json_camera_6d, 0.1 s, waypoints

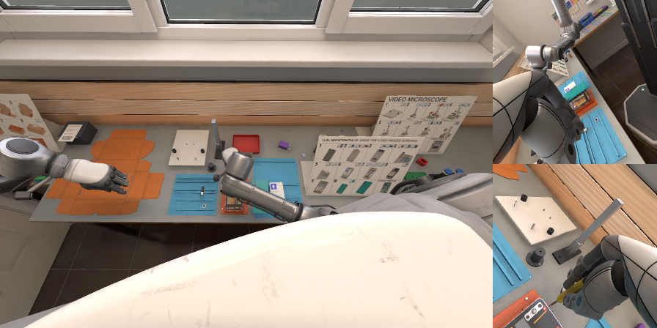R -71 15 801, 1 47 88, -37 -82 44, 4, tips 17 38 134, 26 58 135, 8 59 135, -11 38 70. L -407 88 591, 17 49 85, -99 9 15, 0, tips 23 -48 87, 19 -52 135, 6 -47 80, -11 -44 71. Base. Head -18 60. Camera 829, 0 -50 -87
{"right": {"position": [-0.071, 0.015, 0.801], "rotation": [-0.930, 0.330, -0.159, -0.366, -0.819, 0.441], "gripper": 0.004, "thumb": [0.017, 0.038, 0.134], "index": [0.026, 0.058, 0.135], "middle": [0.008, 0.059, 0.135], "ring": [-0.011, 0.038, 0.070]}, "left": {"position": [-0.407, 0.088, 0.591], "rotation": [-0.001, 0.865, -0.501, -0.985, 0.085, 0.150], "gripper": 0.000, "thumb": [0.023, -0.048, 0.087], "index": [0.019, -0.052, 0.135], "middle": [0.006, -0.047, 0.080], "ring": [-0.011, -0.044, 0.071]}, "base": [0.000, 0.000, 0.000], "head": [-0.315, 1.046]}

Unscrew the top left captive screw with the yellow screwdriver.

{"right": {"position": [-0.072, 0.016, 0.802], "rotation": [-0.929, 0.335, -0.159, -0.370, -0.818, 0.441], "gripper": 0.000, "thumb": [0.020, 0.055, 0.128], "index": [0.024, 0.050, 0.132], "middle": [0.006, 0.048, 0.130], "ring": [-0.011, 0.038, 0.070]}, "left": {"position": [-0.407, 0.088, 0.591], "rotation": [-0.001, 0.865, -0.501, -0.985, 0.085, 0.149], "gripper": 0.000, "thumb": [0.023, -0.048, 0.087], "index": [0.018, -0.052, 0.135], "middle": [0.006, -0.047, 0.080], "ring": [-0.011, -0.044, 0.071]}, "base": [0.000, 0.000, 0.000], "head": [-0.313, 1.046]}
